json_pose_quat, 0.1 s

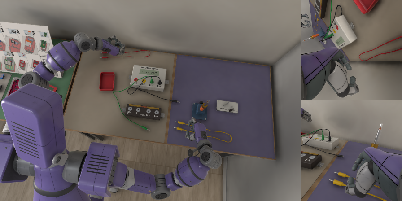R 351 -533 49, 24 43 -87, 97 -11 21, 10, tips 17 29 106, 18 65 108, 6 44 74, -10 40 66. L 745 -124 147, 86 -37 -35, 50 71 49, 10, tips 18 -29 107, 18 -65 108, 7 -43 74, -10 -40 66. Base. Camera 121 -371 1068, 33 4 -94, 14 -99 1
{"right": {"position": [0.351, -0.533, 0.049], "rotation": [0.077, -0.704, -0.663, -0.242], "gripper": 0.010, "thumb": [0.017, 0.029, 0.106], "index": [0.018, 0.065, 0.108], "middle": [0.006, 0.044, 0.074], "ring": [-0.010, 0.040, 0.066]}, "left": {"position": [0.745, -0.124, 0.147], "rotation": [0.570, 0.376, 0.729, 0.042], "gripper": 0.010, "thumb": [0.018, -0.029, 0.107], "index": [0.018, -0.065, 0.108], "middle": [0.007, -0.043, 0.074], "ring": [-0.010, -0.040, 0.066]}, "base": [0.000, 0.000, 0.000]}

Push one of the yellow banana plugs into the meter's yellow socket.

{"right": {"position": [0.353, -0.521, 0.037], "rotation": [0.077, -0.706, -0.661, -0.242], "gripper": 0.011, "thumb": [0.018, 0.029, 0.106], "index": [0.018, 0.064, 0.108], "ring": [-0.010, 0.041, 0.067]}, "left": {"thumb": [0.018, -0.028, 0.107], "index": [0.017, -0.065, 0.108]}}
